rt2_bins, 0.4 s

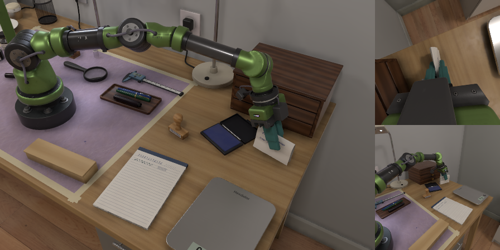R 498 -482 52, 14 -40 -91, -94 -34 0, 12. Camera -4 -932 683, 35 66 -67, 88 -47 0

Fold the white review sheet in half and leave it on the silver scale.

0 128 128 143 128 128 128 238
